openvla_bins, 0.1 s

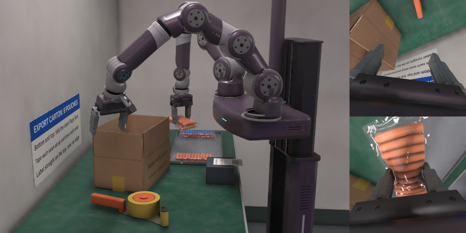R 30 18 2062, -1 96 27, 88 -12 47, 59. L -222 37 1456, -24 80 54, -82 14 -56, 94. Base. Camera 658, 0 -97 -23

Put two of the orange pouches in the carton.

121 120 119 129 121 127 160 128 128 128 128 128 128 255 128 128 128
